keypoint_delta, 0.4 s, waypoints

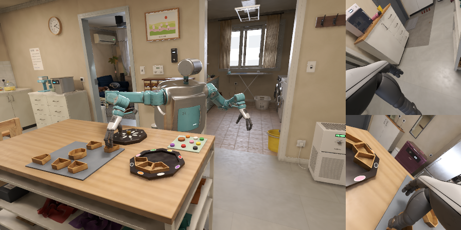R -322 409 936, -1 100 0, -36 -1 -93, 76, tips 15 1 125, 21 92 126, 4 92 126. L 531 523 1415, -10 98 17, -47 -19 86, 96, tips 15 12 123, 21 -106 124, 4 -106 125. Base. Camera 1337, -1 28 96, 100 4 0

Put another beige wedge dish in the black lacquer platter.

R497500500500500496503501505t500500500i500500500m500501500 L497498502501502499502500499 B425447497
